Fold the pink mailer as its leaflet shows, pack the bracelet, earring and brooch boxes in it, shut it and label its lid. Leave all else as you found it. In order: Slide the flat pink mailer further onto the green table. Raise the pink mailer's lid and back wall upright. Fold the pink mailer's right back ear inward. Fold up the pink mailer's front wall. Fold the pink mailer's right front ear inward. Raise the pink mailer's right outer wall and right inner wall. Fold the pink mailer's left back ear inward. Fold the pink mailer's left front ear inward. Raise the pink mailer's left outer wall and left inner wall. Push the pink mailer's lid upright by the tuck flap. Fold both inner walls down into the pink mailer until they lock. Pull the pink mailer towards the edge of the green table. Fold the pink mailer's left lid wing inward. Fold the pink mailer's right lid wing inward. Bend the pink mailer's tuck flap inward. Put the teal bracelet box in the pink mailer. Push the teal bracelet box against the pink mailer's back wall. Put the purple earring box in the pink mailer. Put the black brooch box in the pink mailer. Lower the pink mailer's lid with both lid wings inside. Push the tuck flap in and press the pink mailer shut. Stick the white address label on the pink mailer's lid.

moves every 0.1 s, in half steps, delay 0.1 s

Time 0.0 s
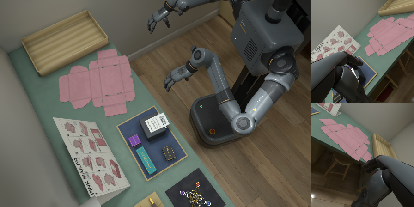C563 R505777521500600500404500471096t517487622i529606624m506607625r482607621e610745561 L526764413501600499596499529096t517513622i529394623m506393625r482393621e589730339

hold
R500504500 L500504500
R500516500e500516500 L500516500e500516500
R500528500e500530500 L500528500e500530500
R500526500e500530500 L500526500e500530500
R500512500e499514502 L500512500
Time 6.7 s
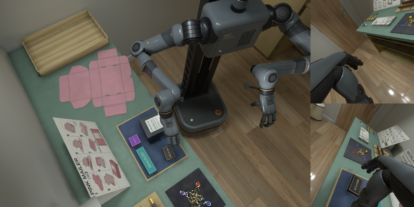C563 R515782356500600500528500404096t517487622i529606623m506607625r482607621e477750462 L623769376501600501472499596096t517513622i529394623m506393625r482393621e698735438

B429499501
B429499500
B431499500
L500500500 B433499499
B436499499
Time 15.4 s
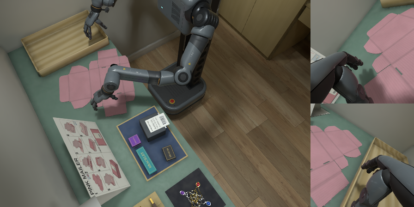C563 R407783515520598495416514448096t517487622i529606623m506607625r482607621e457748609 L428794402517598503597483519096t517513622i529394623m506393625r482393621e531754417

R525500443509516493500e436464460
R516500456509518496500e442460464
R509500468511520502500e449458468
R502498480510522503500e458456473
R499498490509522505500e467458478
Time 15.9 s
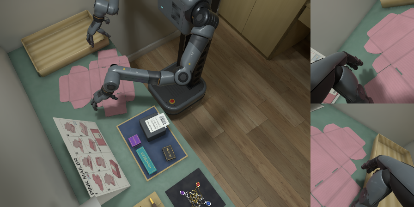C563 R412783502522598501409521465096t517487622i529606623m506607625r482607621e442737600 L428794402517598503597483519096t517513622i529394623m506393625r482393621e531754417

R495498497508518507500e473464482
R493498500506514506500e480470486
R493498500504512505500e486478489
R495498501502508504500
hold
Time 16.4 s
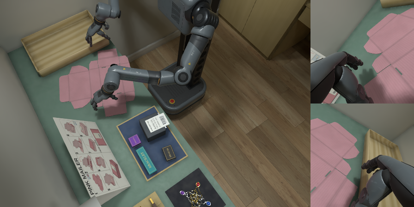C563 R410783501517598504403517481096t517487622i529606623m506607625r482607621e437730596 L427794402517598503597483519096t517513622i529394623m506393625r482393621e531754417

hold
R500536493t500501501i500499501m500498500r500498500 L498532499t500499500i500501500m500502500r500502500
R498572483t500507502i499493501m500493500r501493500 L497564498502502501500t500493502i499507501m500507500r501507500
R498586480t500511501i499489501m500488500r501488500e503540479 L497578498t500489501i499512501m500512500r501512500
R498584483498498499500t500509501i499487500m500488500r501488500e506536482 L497574498t500491501i499513501m500512500r501512500
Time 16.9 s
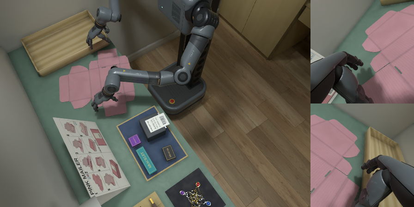C563 R410793499517598504403517481094t517491623i529601625m506602625r482602621e437737593 L427803402517599504597483518094t517509623i529399624m506398625r482398621e530756419

R496580491i500495500m500495500r500495500e508534486 L498558499t500495500i499505500m500505500r500505500
R496574500t500505500i500496500m500495500r500495500 L500540500t500495500i500504500m500505500r500505500
R496558502t500501500m500499500 L500520500t500498500i500500499m500501500
R495542504t500511501i499492500m500497500 Lt500488501i500506500m500504500
R496520502t500502500i500499500m500498500 Lt501474499i499514500m500508499
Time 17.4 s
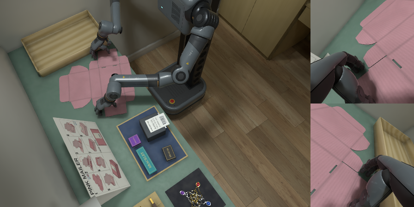C563 R409812498518598503404518480074t517501624i528590625m506592625r483591621e440744590 L427815401517599504597483518074t517499624i528409624m506408624r483409621e530758421

Rt500510500i500496500m500497500 Lt501469497i499518500m500511499
R502500501t500498499i500503500m500499500 Lt499508499i500495500m500499500
hold
hold
Lt500508500
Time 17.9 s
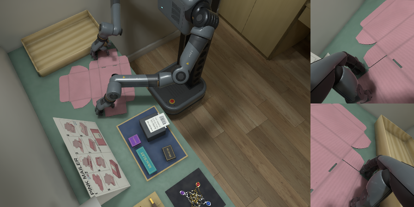C563 R408814498517598503404518480068t517505623i527589625m506590625r484590621e440744590 L427815401517599504597483518064t517492624i527412625m506411624r484410621e530758421

hold
R500500500 L502502501
R500502500
L500502500
R503502499 L502504501
R504504500 L517504503
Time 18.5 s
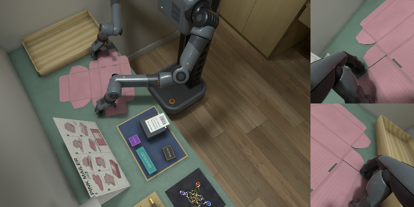C563 R408814498517598503404517480069t517504623i527590625m506590625r484590621e440745590 L427815401517599504597483518070t517497624i527410625m506410624r484410621e530758421

R509504501 L533504508501498498500
R512502503 L543504509501494498500
R514502504 L547504514501492498500m500500501
R513502505500496500500 L551504516501490498500i500501500
R512502507501490498500 L551504516501488498500
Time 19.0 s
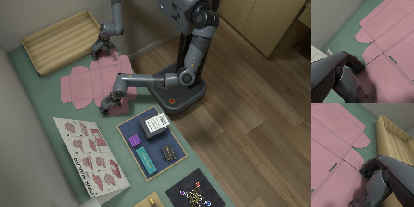C563 R411814498517599503404517480070t517504623i527590625m506591624r484590621e441745591 L436815404516599504596484523071t517497624i528409625m506409625r484410621e542763421

R514502508501488498500 L551504516499488497500
R512504507500488500500 L550506518499488497500i500501500
R512502507500488500500 L550506518502488497500
R513502505499488497500 L550504518502490497500
R511502504499488497500m500498501 L550506518501490498500
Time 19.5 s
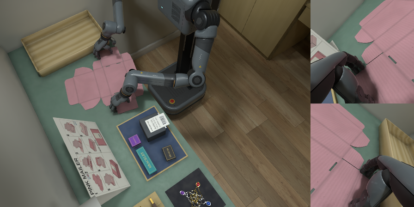C563 R414814500516599505406517469070t517504623i528590625m506591624r484590621e441743595 L449815409515599506593484533071t517497624i528410625m506409625r484410621e555768422

R513502505501488498500 L548506517501488498500m500502500
R513502505501488498500 L549504519502488497500
R511504504501488498500 L549504519502490497500
R511504504500490500500m500499500 L549504519501490498500
R514502504500490500500 L549504519501488498500
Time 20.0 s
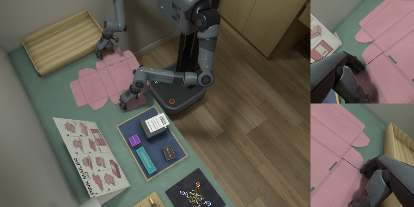C563 R417814502515599507411517459070t517504623i528590625m506590625r484590621e442741597 L462815414514599508589484543070t517497624i527410625m506410625r484410621e568770426

R515502502499490497500 L548504521502488497500
R512502503499490497500 L548504521502488497500m500501500
R511502502501490498500 L546504520501490498500i500501501
R511502502501490498500 L544504519501490498500
R512502503500490500500 L528504512
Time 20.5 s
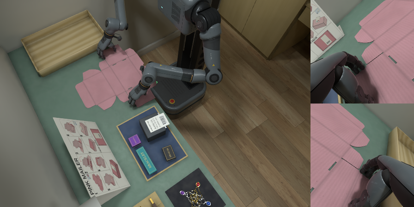C563 R420814502515599508415517450070t517504623i528590625m506590625r484590621e442739599 L474815420513599509584484552070t517497624i527410625m506410625r484410621e580772431

R511502502500492500500 L511504504
R505502499
R503502499501498498500
Li500500499
Rm500501500
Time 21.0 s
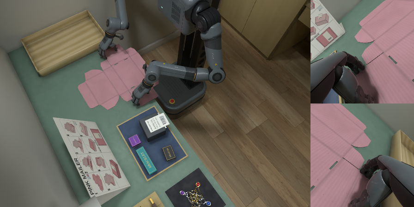C563 R422814503514599509418517446070t517504623i528590625m506589625r484590621e443739600 L477815420514599510583483553070t517497624i527411625m506410625r484410621e581772431

R497498498 L500502504t500498500m500503500r500503500
R476476481501496498500 L496482519498500503500t500496500i499505500m500505500r500505500
R453452461501490498500 L491462539495502509500t500496500i499506500m500505500r500505500
R436454444504484498500 L495470564492506514500t500496500i499506500m500505500r500505500
R426470436505480496500 L502490587489506519500t500496500i499505500m500505500r500505500
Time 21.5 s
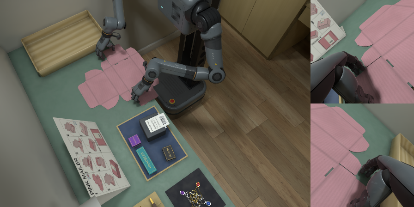C563 R415808497515598511421519442070t517504623i528590625m506590625r484590621e438737593 L475810426509599507584489552061t517493624i527416625m506415625r484415621e582773434

R424478432505478496500 L506500596488506521500t500496500i499505500m500505500r500505500
R424478432504478498500 L508500597488508521500t500496500i500505500m500505500r500505500
R422478431504478498500 L508500597489508519500t500496500i500505500m500505500r500505500
R422480431502478497500e474486410 L506500596491508520500t500496500i500505500m500505500r500505500e527506541
R424480432502480497500 L506500596491508520500t500496500i500505500m500505500r500505500e523504539
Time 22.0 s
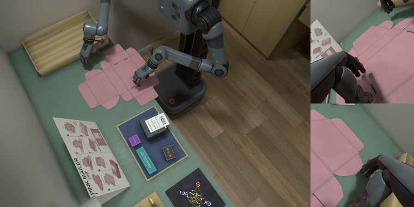C563 R394802478516597519436525428070t517504623i528590625m506590625r484590621e429735570 L476809453490599495588511547048t517487624i526423625m506423625r485422621e591776447

R428480437504482498500 L509502596489508519500t500496500i500505500m500505500r500505500e521504543
R457488463503488499500 L509502596488506521500t500496500i500505500m500505500r500505500e519504543
R486496489 L506502589491506520500t500495500i500505500m500505500r500505500e514504536
L504500556495506513500t500495500i500505500m500505500r500505500
L503500518498502503500t500495500i500505500m500505500r500505500
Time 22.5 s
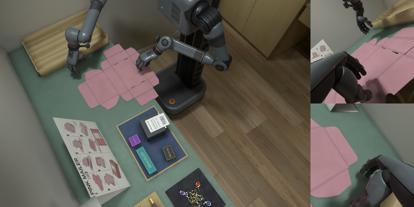C563 R382799467516596523445528421070t517504623i528590625m506590625r484590621e427733556 L478809477471595487586531539033t517481624i526431625m506431625r485430621e595777457

Lt500495500i500505500m500505500r500505500
Lt500495500i500505500m500505500r500505500
Lt500495500i500505500m500505500r500505500
Lt500494500i500505500m500505500r500505500
R501500503 Lt500494500i500505500m500505500r500505500
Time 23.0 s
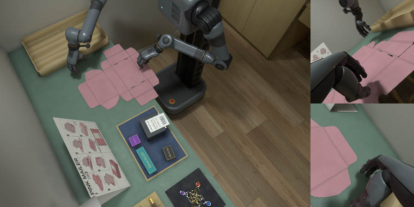C563 R382799468516596523445528421070t517504623i528590625m506590625r484590621e427733557 L478809478471595487586532539018t517474624i525439625m506439625r486438621e595777457

Lt500494500i500505500m500505500r500505500
Lt500494500i500505500m500505500r500505500
Lt500494500i499505500m500506500r500505500
Lt500494500i500505500r500505500
Lt500494500
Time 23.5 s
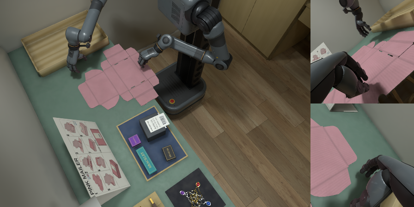C563 R382799468516596523445528421070t517504623i528590625m506590625r484590621e427733557 L478809478471595487586532539001t517464624i524446625m506447625r487446621e595777457

Ri500501500m500499500 Lt500494500
Rt500496501i501505501m500487497r501493499 Lt500496499i500503499m500501499
Rt500490500i501510500m500466482r502475491 Lt500497499
Rt500486499i501512499m500461464r503457471 Li500502499
Rt500488498i501509498m500470461r503462455 Lt501496499i500503499m500501500
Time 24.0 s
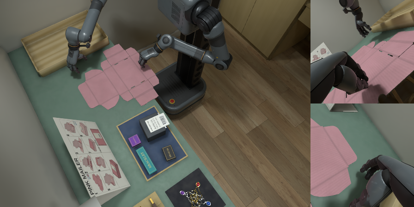C563 R382799468516596523445528421068t517497624i528598625m506564613r485571615e427733557 L478809478471595487586532539000t517460624i524448625m506449624r487448621e595777457

Rm500487473r501479458
Rr500494476
Ri500501500m500499494 Lt500497499i500502499
Rm500500496r500499497
hold
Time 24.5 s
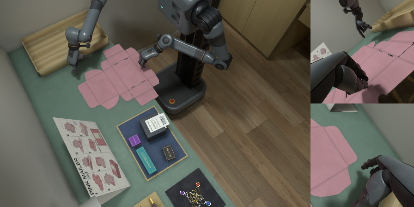C563 R382799468516596523445528421071t517487622i529605623m506543577r487540568e427733557 L478809478471595487586532539000t517460624i524448625m506449625r487448621e595777457

Li500503499
R500502500500498500500t500503501i499492501 L499502502499500502500t501496499
R495512497503494499500t500509502i499486502 L500516507497502505500
R492522493504490498500t500512501i499485498 L502528513497504510500
R497524494t500510501i499488493 L502532508
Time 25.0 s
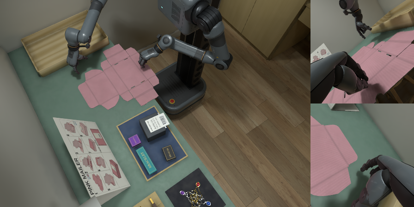C563 R381801467516596525448529420056t517495624i528591625m506544575r487540567e428734554 L478812479467593485586536537000t517459624i524448625m506449625r487448621e596776456

R499524497t500509497i499489487 L501530503t500497499
R500524500t500511492i499489487 L500518500
R499522502t500513485i500496493
Rt500511487i500497497 Lt501497499
R500504500t500506501i499494497m500500498r500500499
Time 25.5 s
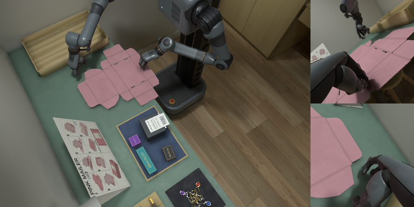C563 R381807467516595525449530419030t517514610i527578610m506544575r487540567e429736552 L478816480466593485585537537000t516460624i524448625m506449625r487448621e596776456

Rt500498501i500499499m500500499r500501500 L500504500
Rt500501499i500497499 L500510500t501496499
R500498500500498500500t501512494i499491497m500500498r500500498 L500512500
Rt500499497i500502500m500500501r500499500 L500510500
Rt500498500i500502501m500500501 L498510499
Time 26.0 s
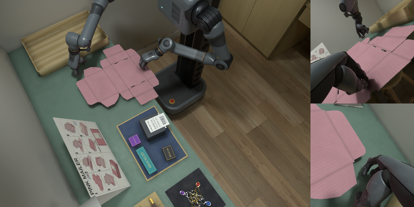C563 R381807467516596525450530419019t518521609i526570607m506544573r487540565e429736552 L478818480466593485585537537000t517459624i524448625m506449625r487448621e596776456

R500500500t500495499i501507502r500500501 L498510499
Rt500499498i500503501 L500510500
L500510500
hold
Lt500497499
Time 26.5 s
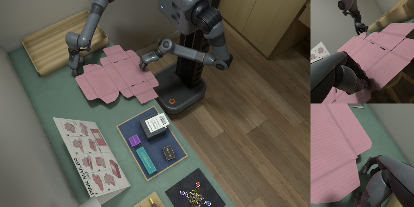C563 R381807467516596525450530419027t517517607i527576609m506544575r487540566e429736552 L477820479466593485585537537000t517459624i524448625m506449625r487448621e595777456

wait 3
Lt501497499
R501500498
R499500497
hold
hold
